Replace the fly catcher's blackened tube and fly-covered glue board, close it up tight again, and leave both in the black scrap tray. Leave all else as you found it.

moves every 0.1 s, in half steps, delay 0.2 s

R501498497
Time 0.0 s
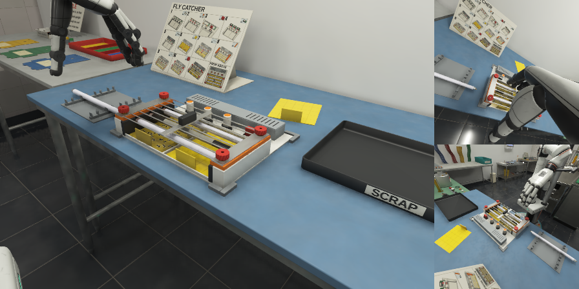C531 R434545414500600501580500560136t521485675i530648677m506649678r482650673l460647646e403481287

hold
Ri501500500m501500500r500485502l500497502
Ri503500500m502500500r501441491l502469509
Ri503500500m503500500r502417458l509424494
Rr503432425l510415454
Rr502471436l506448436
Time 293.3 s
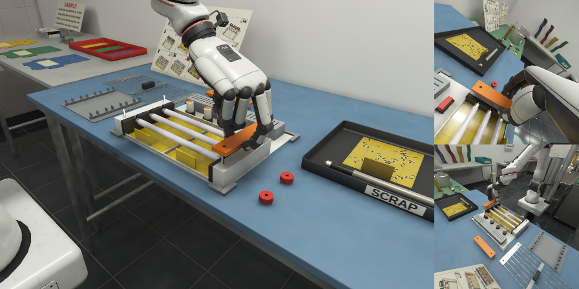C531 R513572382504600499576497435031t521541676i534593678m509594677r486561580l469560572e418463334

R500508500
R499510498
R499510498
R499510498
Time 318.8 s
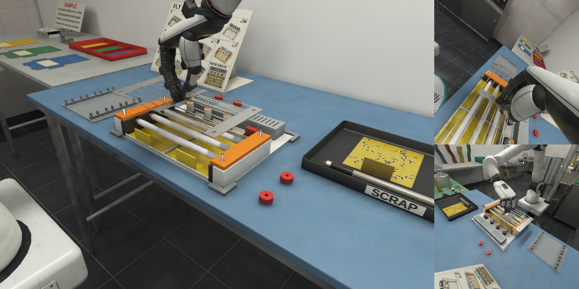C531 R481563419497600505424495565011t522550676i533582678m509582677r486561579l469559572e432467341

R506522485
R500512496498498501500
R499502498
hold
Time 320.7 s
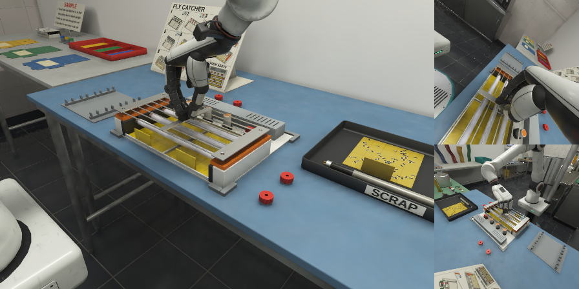C531 R484572412496600502423496564011t522550676i533582678m509582677r486561579l469559572e436469342

R498506496
R498508496
R499508498
R499496498
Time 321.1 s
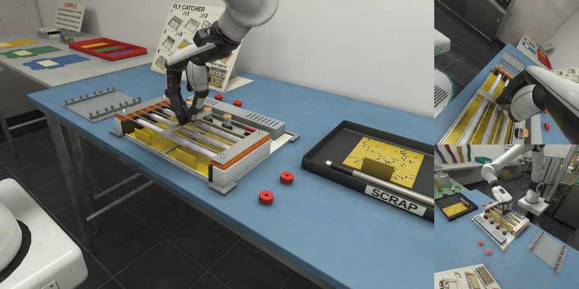C531 R484574412496600502423496564011t522550676i533582678m509582677r486561579l469559572e437469342

hold
hold
hold
hold
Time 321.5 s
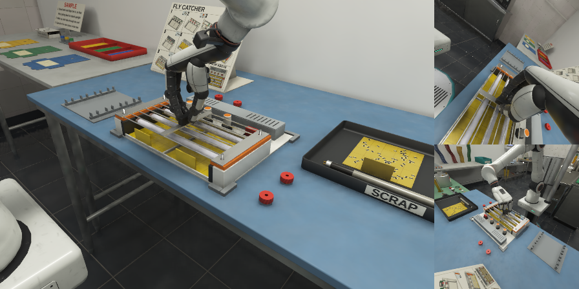C531 R484574412496600502423496564011t522550676i533582678m509582677r486561579l469559572e437469342

hold
R500498500t501516495i499491497m499494498
Rt500507498i500496499m500497499
Rt500499500i500501500m501500500
Rt500499500m500501500
R499488498t500499500i499502500m500502500
R500472500t500498500i500502500m500502500
R507450512500504500500t500496500i500505500m500504500r500500501l500500501
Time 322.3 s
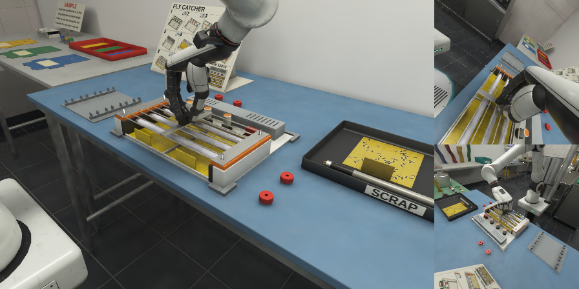C531 R484574412496600502423496564014t522548677i533584679m509584678r486561579l469559572e437469342

R515440528500506500500t500490500i500510500m500510500r500499502l500499502
R532456553499510498500t500489500i500512500m500511500r500497508l501497507
R543482574499514498500m500508500r500498505l501498505
R548496588499516498500t500497500m500504500r500498509l501498507
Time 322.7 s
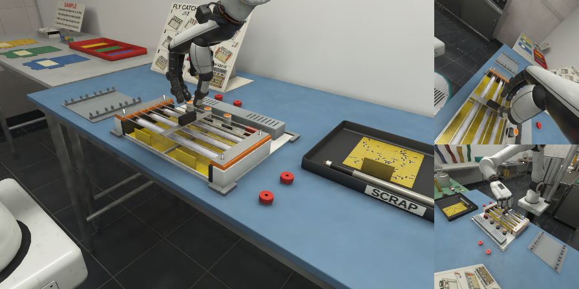C531 R486564417496600502426496567029t521541677i533592679m509591678r486560581l469559574e436469342

R548500588501518497500r500499507l501499506
R547500586501518497500r500499506l501499505
R548500588503518496500
R548500588503516496500l500500501
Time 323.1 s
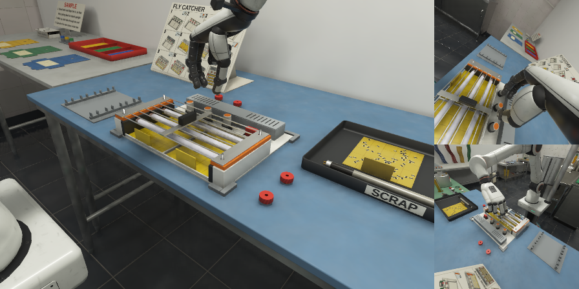C531 R497563436497600500434498575041t521536677i533598679m509597678r486558592l470556583e445475351

R547500586503516496500r500500501
R548502588502518495500
R547504586503518494500
R545518582504520495500
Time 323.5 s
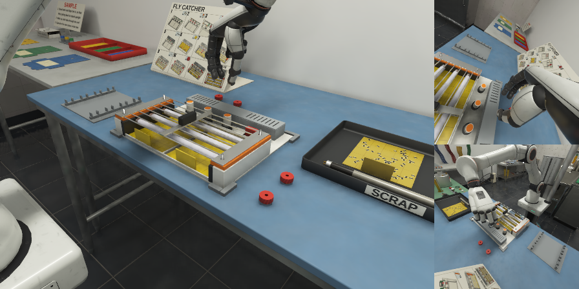C531 R508562455497600499444499583041t521536677i533598679m509597678r486557594l470555584e454486362

R542534573503524496500
R529550553503522496500
R517552527504520495500
R508542510504514495500
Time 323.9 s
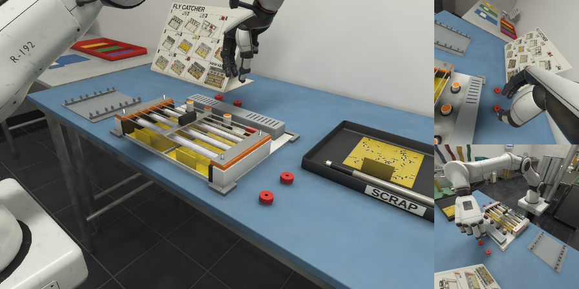C531 R517568472498600498458501591041t521536677i533598679m509597678r486557594l470555584e461501373

R501526502503508496500
R500512500
hold
hold
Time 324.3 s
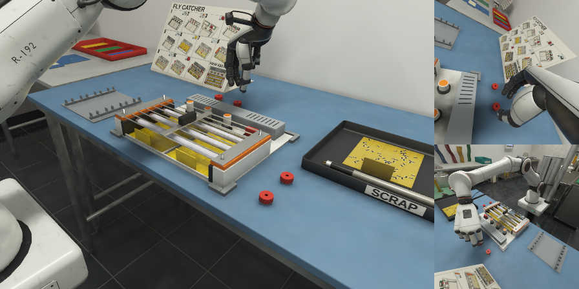C531 R519576474500600499466501594041t521536677i533598679m509597678r486557594l470555584e461501374

hold
hold
R499512498
R499524498
R497538499
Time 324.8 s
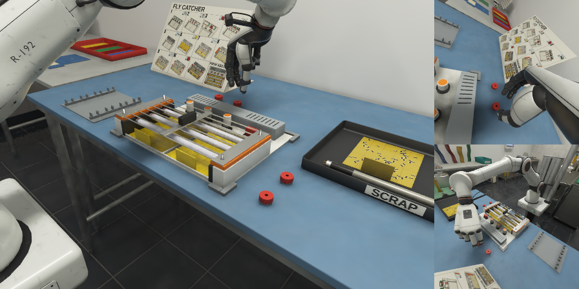C531 R519576475500600500466500594041t521536677i533598679m509597678r486557594l470555584e461501374

R497542499
R499538498502500499500
R499528498
R499522498
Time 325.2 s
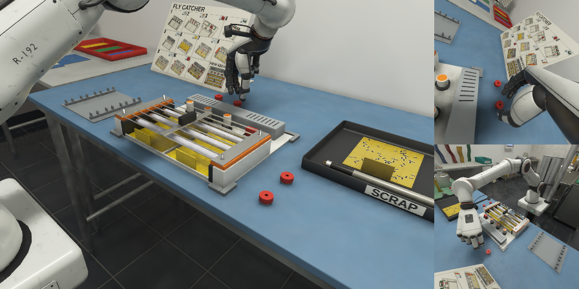C531 R519584475500600500466500594041t521536677i533598679m509597678r486557594l470555584e462502374

R499518498
R499510498
hold
hold
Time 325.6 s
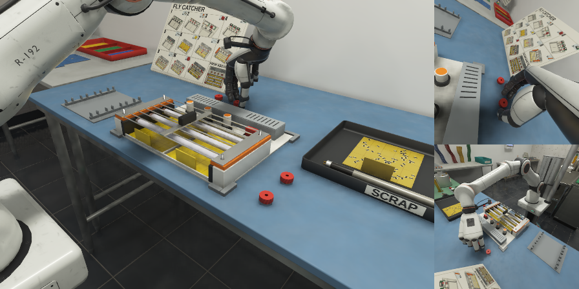C531 R519590475500600500466500594041t521536677i533598679m509597678r486557594l470555584e462503375

Rt500506500i500493499m500494500
Rt500511500i500487500m500489500
Rt500512500i500487500m500488500
Ri500496500m500494500
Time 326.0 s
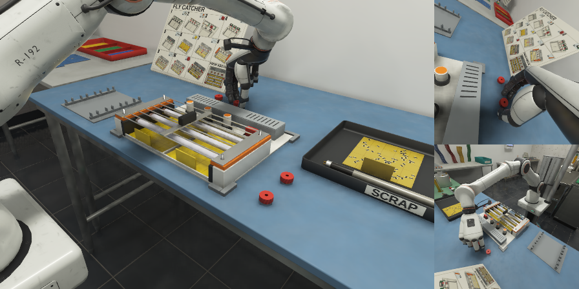C531 R519590475500600500466500594034t521539677i533594678m509594678r486557594l470555584e462503375

Rt501506498i500497498m499498499r500500498l501500499
Rt501512495i499494497m499497497r500500496l501501496
Rt502516494i498490496m499494496r500500496
Rr500500496l501501496
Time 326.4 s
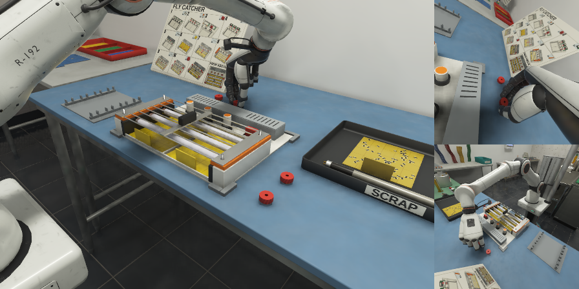C531 R519590475500600500466500594019t521546677i534587678m509586678r486557593l470555584e462503375

Rt502515496i498490497m500494498r500500496l501501497
Rr500500496l500501497
Rr500501496l500501497
Rr499501496l500501497
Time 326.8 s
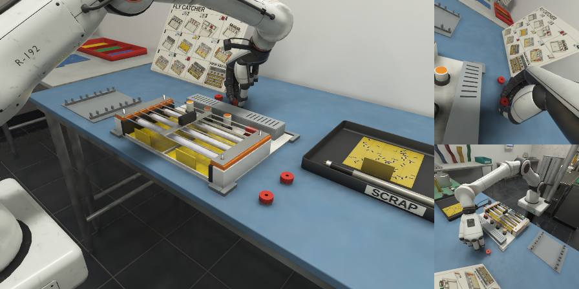C531 R519590475500600500466500594017t521548676i534587678m508585676r486557587l470557578e462503375

hold
R499492498r500501496l500501497
R499480498
R499462498500494500500
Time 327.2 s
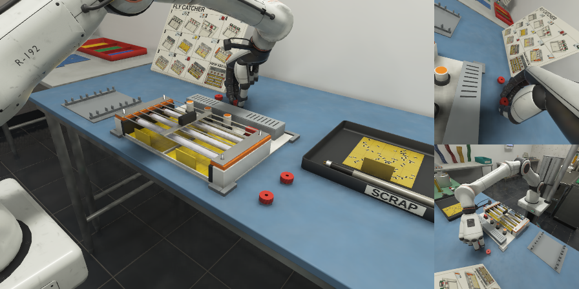C531 R519590475500600500466500594017t521548676i534587678m508585677r486558583l470558575e462503375

R499444498501486502500t501515496r499502498l500501499
R498432496501478502500
R495424496500472500500
R487424493498466501500
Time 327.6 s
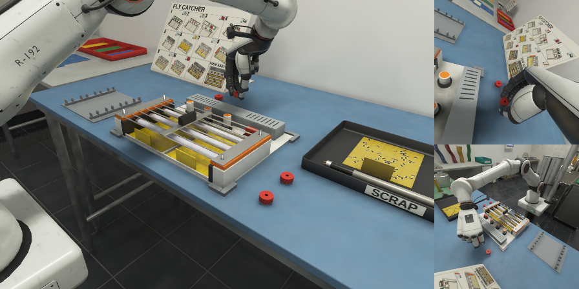C531 R518581475500600501460499591017t521547676i534587678m508585677r486560580l469560573e462503375

R455432481498454501500
R422448466499444503500
R398464456499438503500
R386486451496436502500
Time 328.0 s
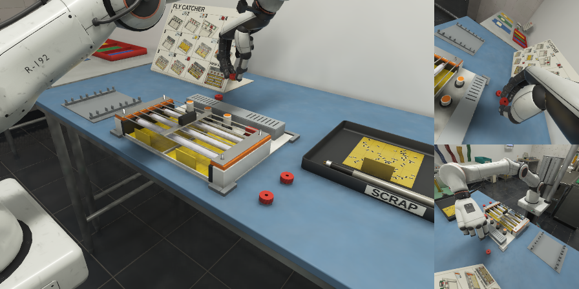C531 R512566472501600502434499575017t521547676i534587678m508585677r486560579l469560572e464509377

R381496449495438503500
R380498448495438503500
R381498447495438503500
R389500452493444504500
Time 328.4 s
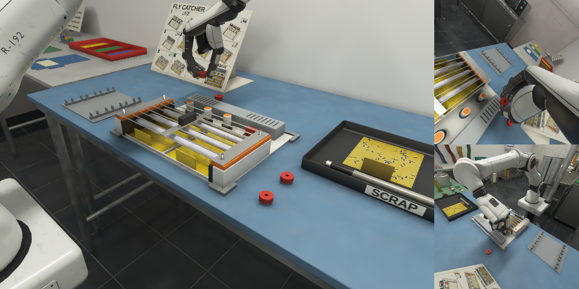C531 R488563462502600503407500537017t521547676i534587678m508585677r486560579l469560572e454496375

R408514462494454506500
R433530470496466505500
R465532483496480505500
R488524491
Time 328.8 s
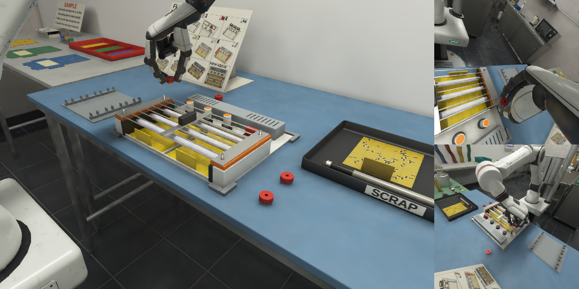C531 R467565453501600502400501499017t521548676i534587678m508585677r486560579l469560572e443486373

R498514496
hold
R499500498498500501500
hold
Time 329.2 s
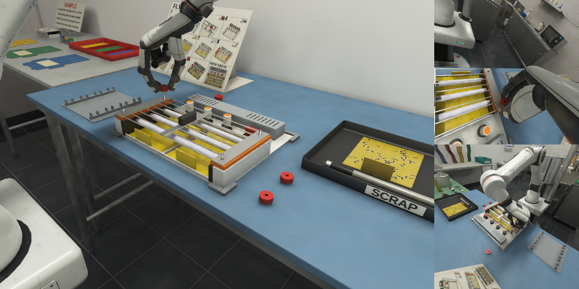C531 R464570452499600501400499494017t521548676i534587678m508585677r486560579l469560572e442486374

hold
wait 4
R500500496502500499500i498489497m500495499r500501500
R500502496501500497500
R499506498
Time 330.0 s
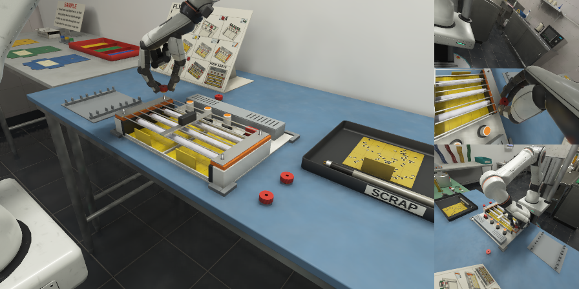C531 R464570452499600500400499494017t521548676i534587678m508585677r486560579l469560572e442487375

R499508498
R501508497
R501506497
R499508498
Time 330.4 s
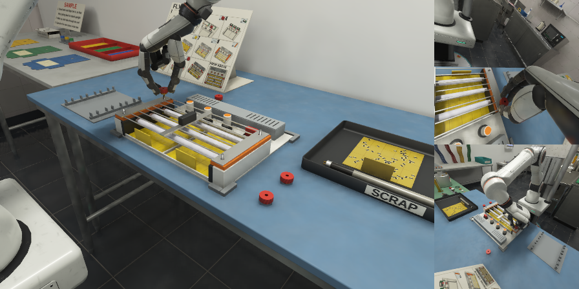C531 R464572452500600500400500494017t521547676i534587678m509585677r486561580l469560572e441487374

R499510498
R501510497
R500508496
R500506496
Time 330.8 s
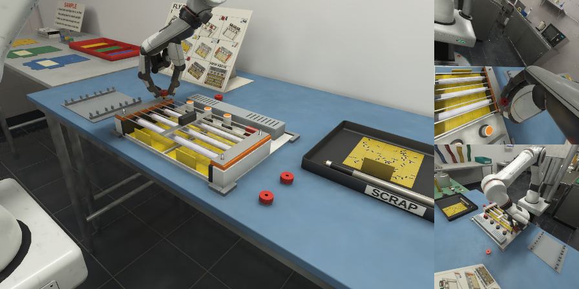C531 R464574452500600500400500494017t521547676i534587678m509585677r486561580l469560572e442487375

R501508497
R501498497
hold
hold
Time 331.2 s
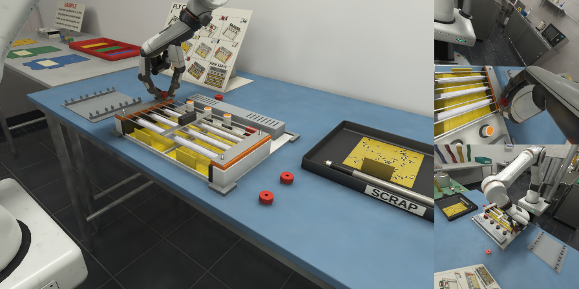C531 R463575452500600500400500494017t521547676i533586678m508585677r486561580l469560572e442487375

hold
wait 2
R501498497502516499500
R500498496502536499500
R500500496500558500500
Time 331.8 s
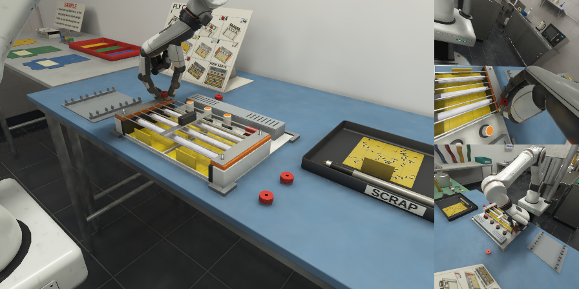C531 R463575452500600500400500495017t521547676i533586678m509585677r486561580l469560572e442487375

R500500496500574500500
R502498495502582499500
R500500496504584498500
R500500496504584498500t504516495
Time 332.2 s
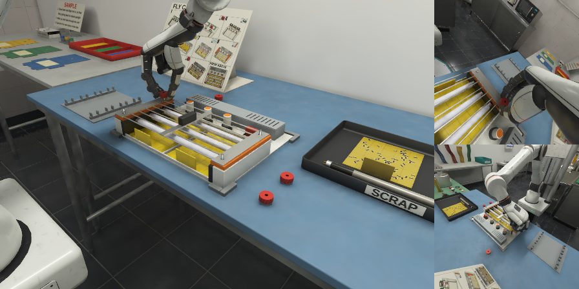C531 R464575452500600499408501540017t520547676i533586678m509585677r486561580l469560572e439480366

R499500494504582498500
R499500494503578496500
R499500494503574496500
R497500495503566496500
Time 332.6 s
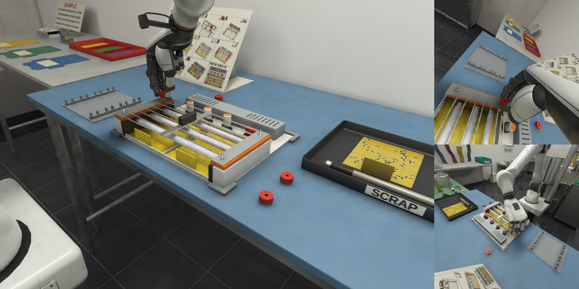C531 R464575452499600499449501586017t521548676i533586678m509585677r486561580l469560572e430470352

R498500496501558497500
R498500496501550497500
R500500496501544497500
R500500496501538497500
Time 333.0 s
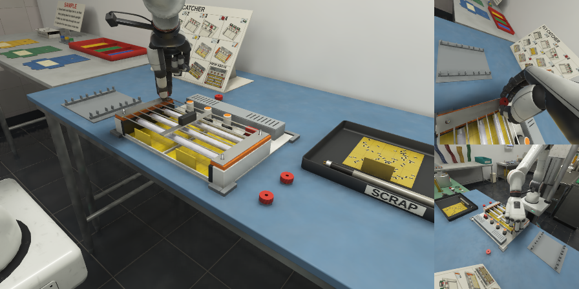C531 R463575451499600499495501600017t521548676i534587678m509585677r486561580l469560572e421465342

R498500496499534498500
R498500496499530498500
R498500496499528498500
R500500496499526498500
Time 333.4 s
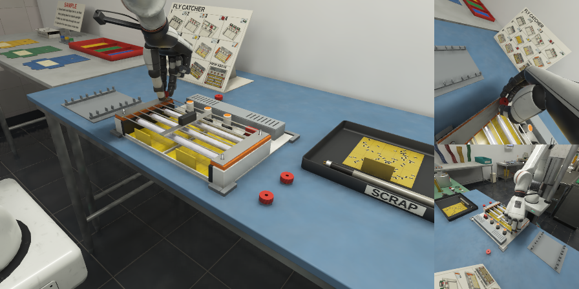C531 R463575451499600500523500597017t521548676i534587678m509585677r486561580l469560572e417464338

R500502496499524498500
R500500496499524498500
R500500496499524498500
R500500496499526498500
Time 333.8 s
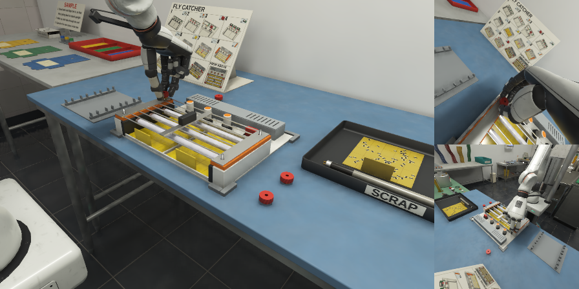C531 R463575451499600500542500591017t522548676i534587678m509585677r486561580l469560572e415463337

R500500496497526499500
R500500496497530499500t501514496i498488496
R500500496497534499500
R500500496499540498500
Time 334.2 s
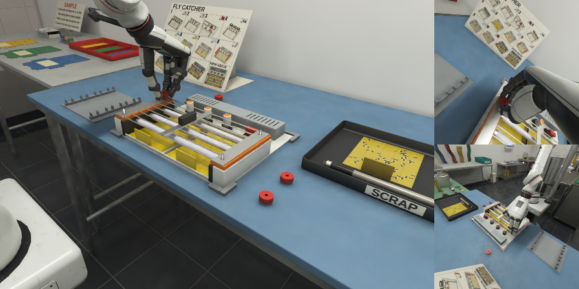C531 R463575451499600500559500581017t522548676i534587678m509585677r486561580l469560572e414463336

R501500497499548498500
R501500497499562498500
R501500497497574499500
R501500497497580499500
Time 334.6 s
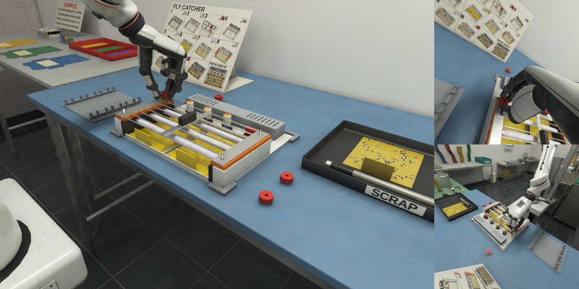C531 R463575451499600501582500557017t522547676i534587678m509585677r486561580l469560572e413463339

R499500498496586497500
R499498498496588497500
R502500499497588499500
R502500499498590501500
